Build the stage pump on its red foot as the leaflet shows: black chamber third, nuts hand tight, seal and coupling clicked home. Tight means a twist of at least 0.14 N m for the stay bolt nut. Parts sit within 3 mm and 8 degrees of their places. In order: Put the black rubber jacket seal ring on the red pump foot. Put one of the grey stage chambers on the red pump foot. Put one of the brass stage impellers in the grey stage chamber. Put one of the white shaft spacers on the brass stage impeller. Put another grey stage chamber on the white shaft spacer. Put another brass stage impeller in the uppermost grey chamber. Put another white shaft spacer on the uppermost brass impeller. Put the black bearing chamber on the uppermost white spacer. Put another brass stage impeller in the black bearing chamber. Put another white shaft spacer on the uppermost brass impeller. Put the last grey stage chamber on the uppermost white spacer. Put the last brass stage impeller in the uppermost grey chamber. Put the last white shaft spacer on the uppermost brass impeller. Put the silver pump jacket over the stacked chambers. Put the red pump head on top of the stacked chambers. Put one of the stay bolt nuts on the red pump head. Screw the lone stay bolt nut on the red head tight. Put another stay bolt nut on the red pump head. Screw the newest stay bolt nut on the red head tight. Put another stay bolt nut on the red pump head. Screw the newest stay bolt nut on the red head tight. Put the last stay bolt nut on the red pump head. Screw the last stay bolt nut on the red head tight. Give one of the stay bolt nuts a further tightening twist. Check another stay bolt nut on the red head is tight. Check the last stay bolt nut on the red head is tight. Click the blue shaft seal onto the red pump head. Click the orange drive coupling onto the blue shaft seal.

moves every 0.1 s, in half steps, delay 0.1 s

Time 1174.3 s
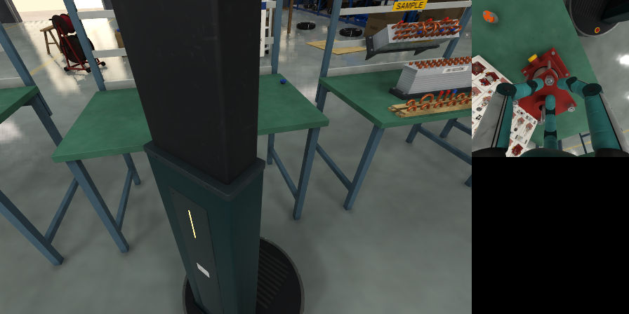C537 R467573504497600499420497440027t500478652i519511652m481511652e485526437

R500500500
hold
R500498500t500499500i501501500m499500500
R500494500500492500500
R500490502500480500500
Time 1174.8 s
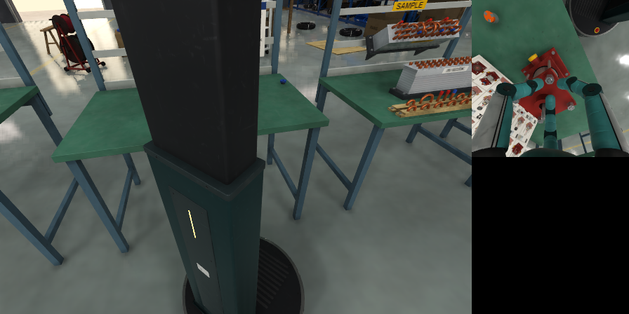C537 R466573504497600499420497440028t500478652i519511652m481511652e485526437

R500492502500456500500
R499496504502436500500
R500502500500428500500
R502506498500432500500
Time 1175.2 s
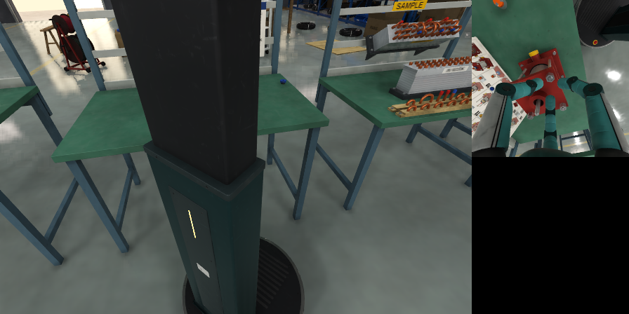C537 R466571505497600498441497420029t500477652i520511652m480511653e487529435

R502516498500454500500
R500524498500476500500
R500518498500490500500
hold
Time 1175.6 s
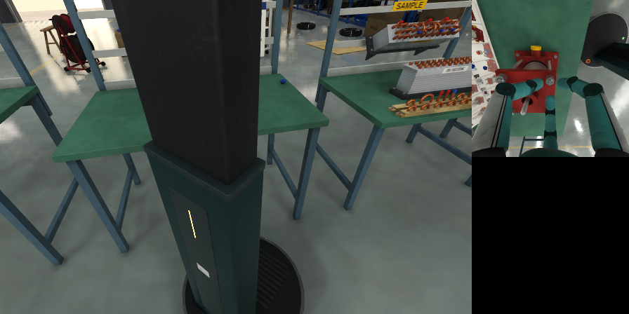C537 R466574504499600497472497404029t500477652i520511652m480511653e490532432

R500500500
hold
R500500500500498500500
R500502500500486500500
R500504500500470500500
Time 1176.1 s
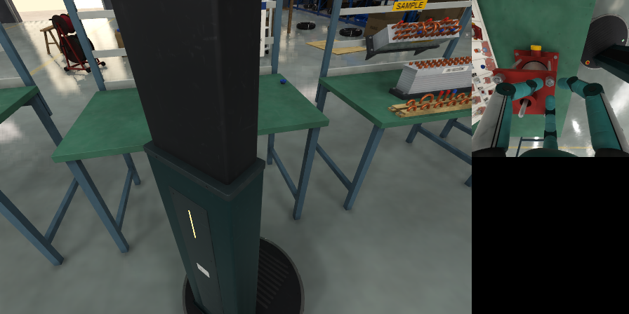C537 R466575504499600497474497403029t500477652i520511652m480511653e490532431

R500504500500454500500
R500506500500444500500
R500512500500456500500
R500518500500476500500
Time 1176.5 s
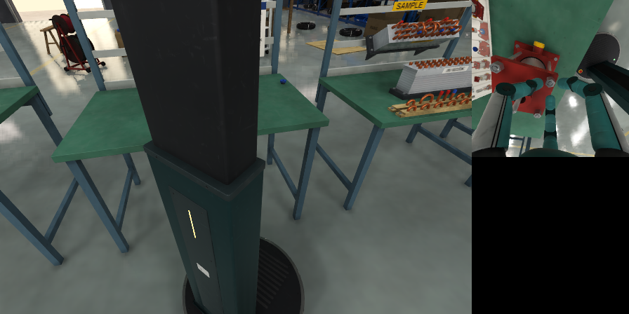C537 R466576504500600497504497400029t500477652i520511652m480511653e493534430

R500520500500490500500
R500518500
R500512500
hold
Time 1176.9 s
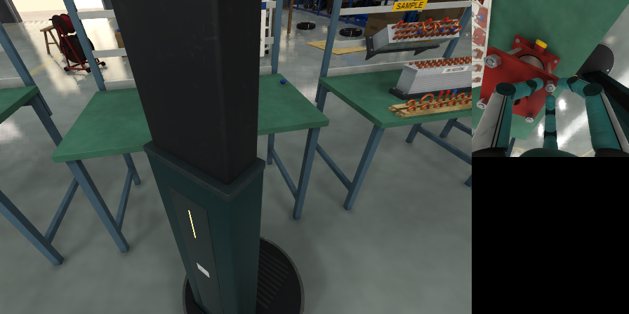C537 R466580504501600497516496401029t500477652i520511652m480511653e494535429

hold
hold
Rt500504500i496498500m504497500
hold
Rt500504500i496498500m505497500
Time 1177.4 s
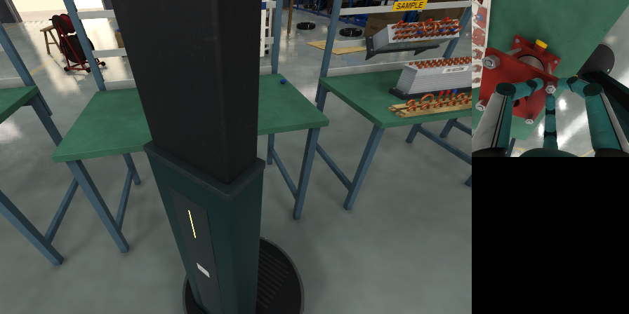C537 R466581504501600497516497401027t500478652i519511652m481511653e494535429

Rt500504500i496498500m505497500
Rt500504500i496498500m505497500
Rt500504500i496498500m505497500
Rt500504500i496497500m501500499
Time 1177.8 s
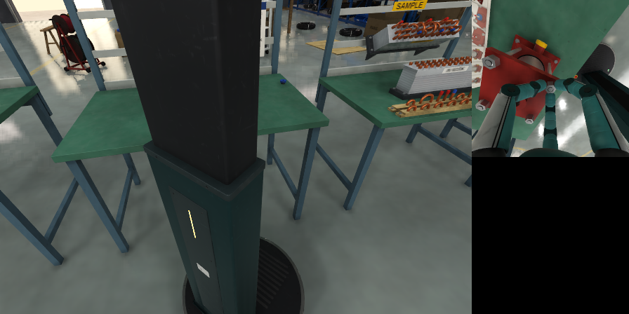C537 R466581504501600497516497401016t500484652i514508652m487508653e494535429

Rt500503498i494497497m507496496
Rt500510494i486492491m516491490
Rt500513493i483490489m519489488
R500500500500512500500t500512494m518490489
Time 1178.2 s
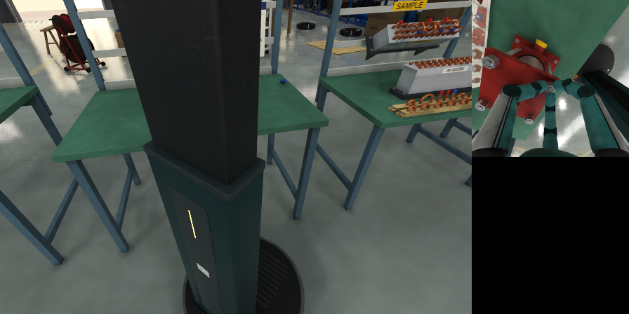C537 R466581504501600497516496401012t500486652i512507652m488507652e494535429

R502500500500534500500i484491490
R502500500500560500500
R502500498500580500500t500513493i482490488m520489487
R502500500500572498500t500515492i480488487m522487486
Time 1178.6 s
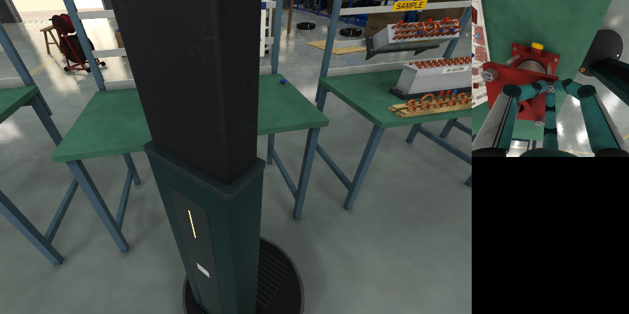C537 R466581504499600496485496401012t500486652i512507652m488507652e492534430

R500500500500540498500t500518491i478487485m524486484
Rt500518490
hold
hold
